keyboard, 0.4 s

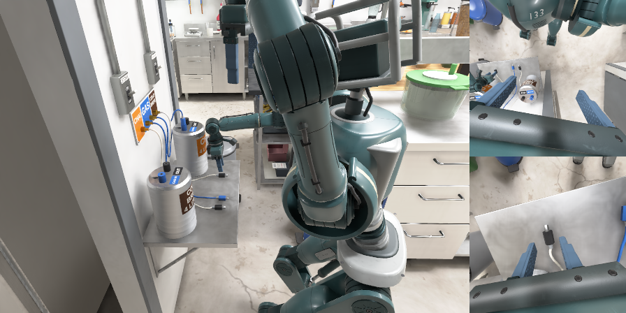R -80 722 1092, 13 99 -1, -4 0 -100, 42. L 16 149 592, 0 100 0, -37 0 -93, 110. Base. Camera 785, -1 52 85, 100 2 0

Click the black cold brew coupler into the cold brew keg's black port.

R> a1 f6 l1
